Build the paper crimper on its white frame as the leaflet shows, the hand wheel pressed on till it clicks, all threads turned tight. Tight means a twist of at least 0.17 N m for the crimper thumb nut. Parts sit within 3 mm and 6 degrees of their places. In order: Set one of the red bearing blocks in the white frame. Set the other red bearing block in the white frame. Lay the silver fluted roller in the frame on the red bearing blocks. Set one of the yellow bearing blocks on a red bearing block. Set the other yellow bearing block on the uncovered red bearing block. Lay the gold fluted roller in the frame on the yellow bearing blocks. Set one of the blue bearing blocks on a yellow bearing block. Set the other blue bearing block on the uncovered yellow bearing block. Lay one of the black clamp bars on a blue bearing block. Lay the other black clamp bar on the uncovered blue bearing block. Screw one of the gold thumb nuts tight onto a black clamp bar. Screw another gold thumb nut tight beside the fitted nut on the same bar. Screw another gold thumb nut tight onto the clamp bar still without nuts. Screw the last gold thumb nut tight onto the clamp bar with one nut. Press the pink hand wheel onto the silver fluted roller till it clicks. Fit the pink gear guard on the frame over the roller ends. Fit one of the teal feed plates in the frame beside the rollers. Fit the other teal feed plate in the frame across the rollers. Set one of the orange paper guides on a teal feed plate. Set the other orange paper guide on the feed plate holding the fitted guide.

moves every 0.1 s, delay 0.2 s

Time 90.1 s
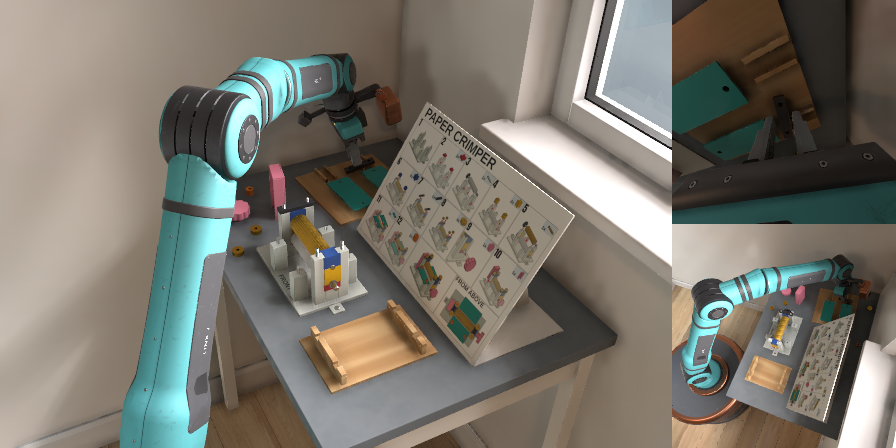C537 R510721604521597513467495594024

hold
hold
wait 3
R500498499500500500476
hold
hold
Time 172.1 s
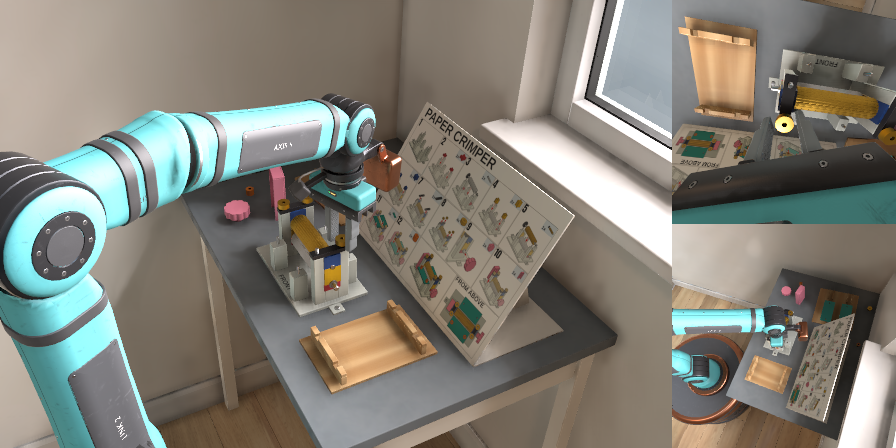C537 R502697497500600499419500559031

R499498499500435500500
R499498500500435500500
R500499500500435500500
R500499499500435500500
R500499499500435500500
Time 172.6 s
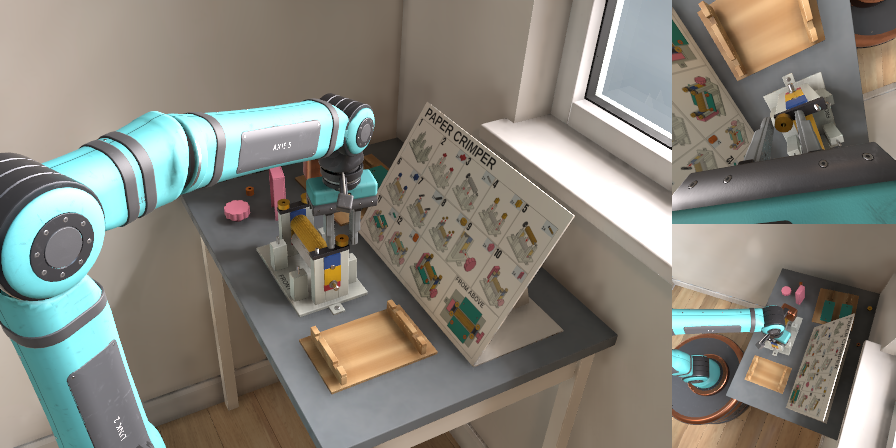C537 R502696497500600500407500462031

R499499499500435500500
R500499500500435501500
R500499499500435500500
R500499499500435500500
R499499499500434500500
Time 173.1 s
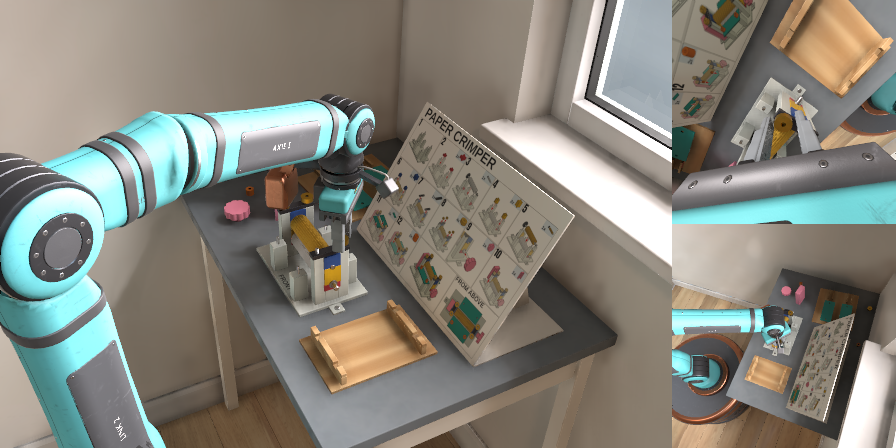C537 R503696497500600500483500401031

R499499500499435500500
R500499500499449500500
R500499499500471500500
hold
R499499499
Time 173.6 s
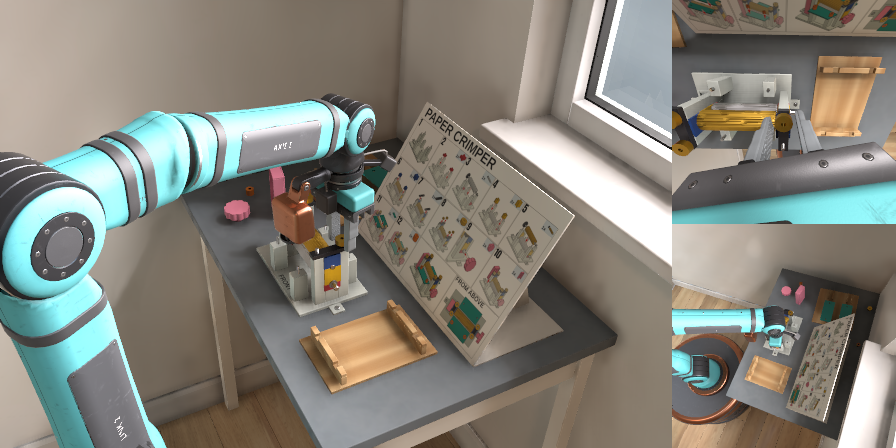C537 R503696497500600500568500427031

hold
hold
hold
R500499499500522500469
R500499499500545500500
R499499499500561500500
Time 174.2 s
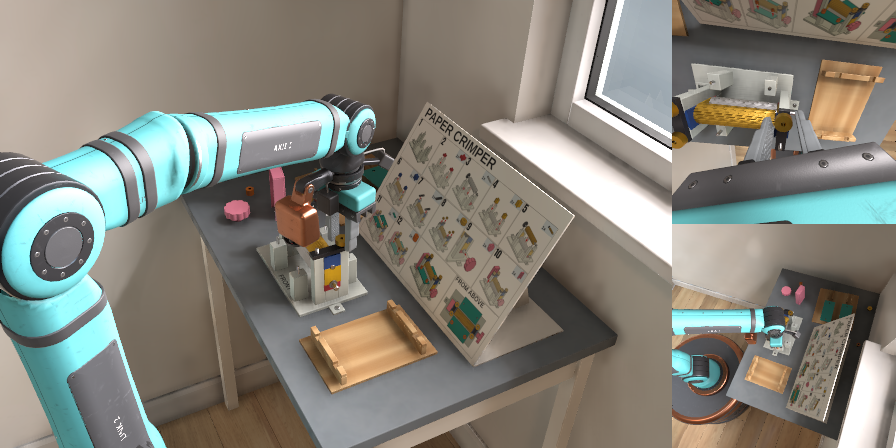C537 R503697497500600500571500430031

R500499499500565500500
R500499499500565500500
R500499499499566500500
R500499499499565500500
R500499498500565500500
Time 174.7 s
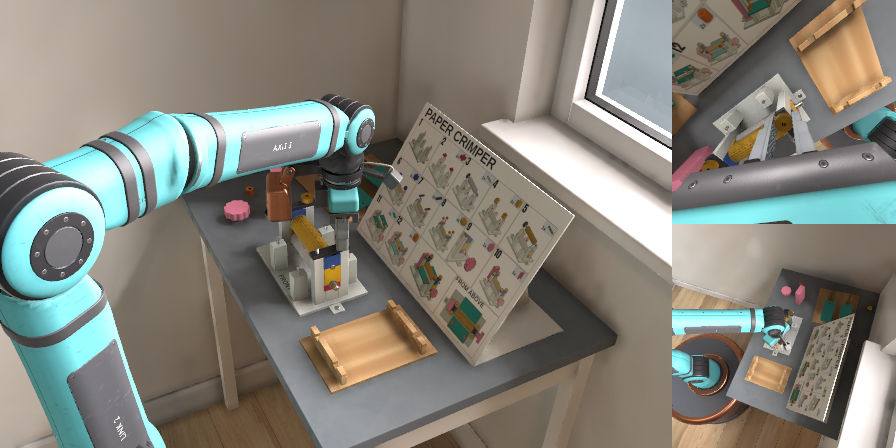C537 R502697497500600500496500400023

R500499498500565500500
R500499498500566500500
R500499498500566500500
R500499498500565500500
R500499498499565500500
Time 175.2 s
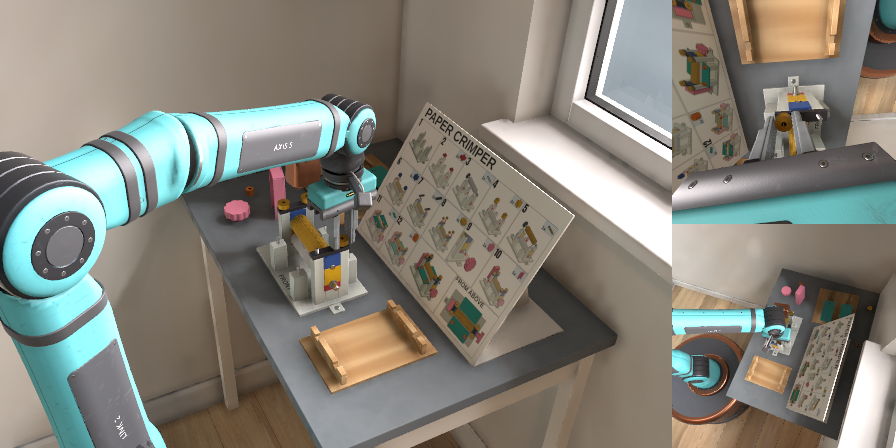C537 R502697497499600500413499450023

R500499498499565500500
R500499498499565500500
R500499498500565500500
R500499498500565500500
R499499498500565500500
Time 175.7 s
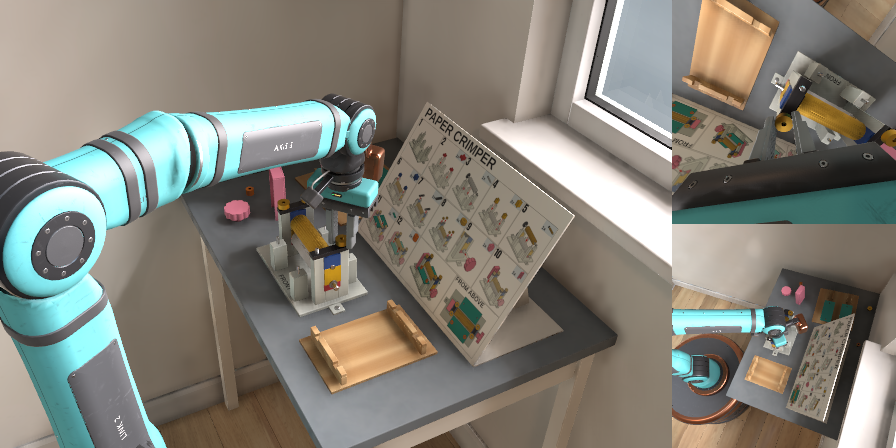C537 R503697497499600500412499548023

R499499498499565500500
R499499498499565500500
R499499498499565500500
R500499498499565500500
R500499499499565500500
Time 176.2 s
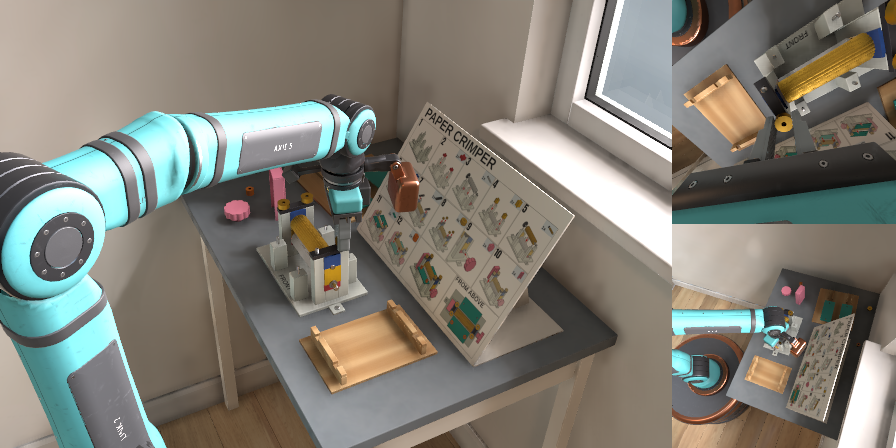C537 R503697497499600501494499600023

R500499499499565500500
R499499499499565500500
R499499499500565500500
R499499499500565500500
R500499499500566500500
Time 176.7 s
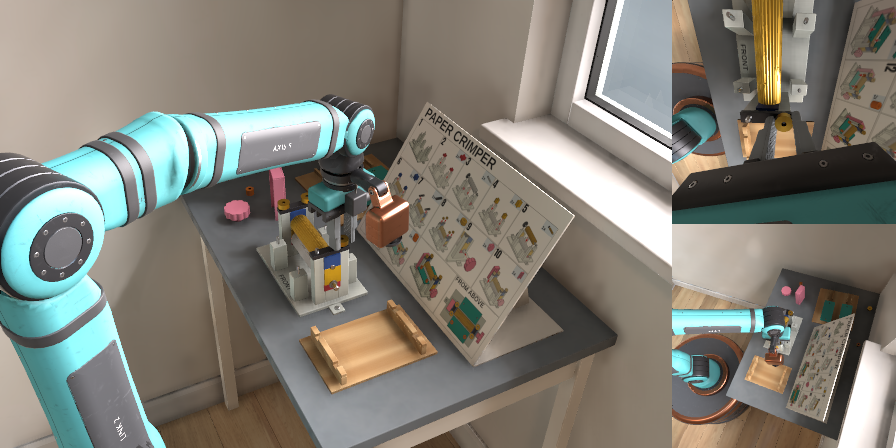C537 R503697497500600500581500558023

R500499499500565500500
R500499499500551500500
R500499499500529500500
hold
hold
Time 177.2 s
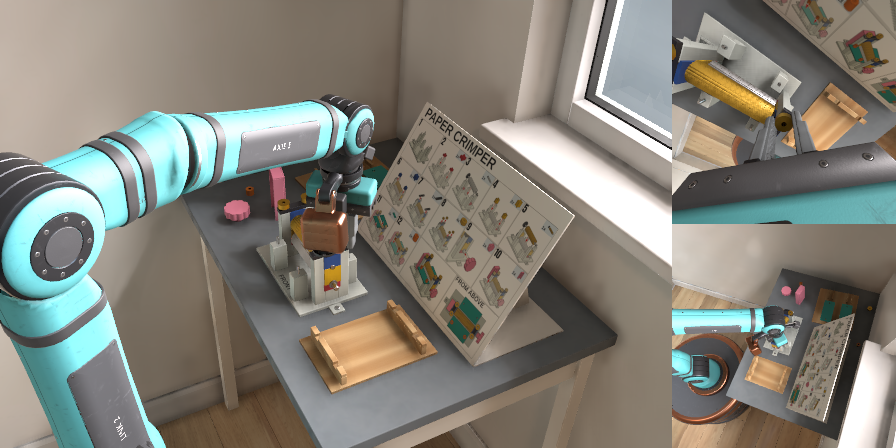C537 R503697497500600500594500465023

hold
R500499499500496500510
R500499499500478500508
R500499499500456500500
R499498499500441500500
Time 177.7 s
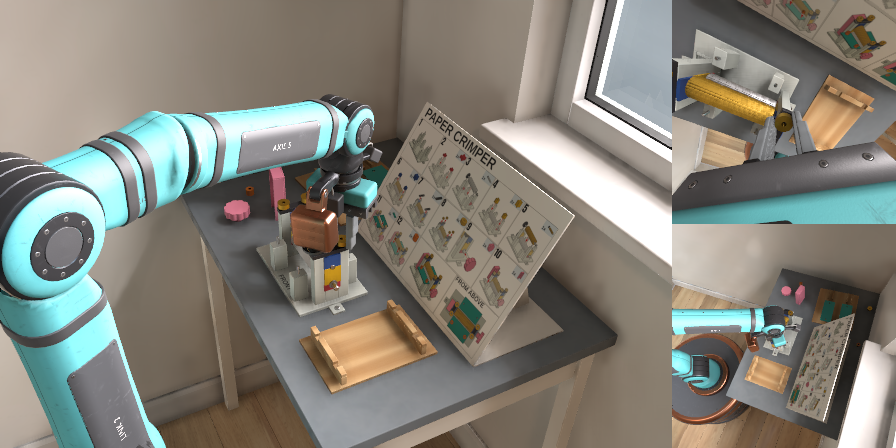C537 R503697497500600500591500458032

R499498499500436500500
R499499499500435500500
R499499499500435500500
R499499499500435500500
R500499499500435500500
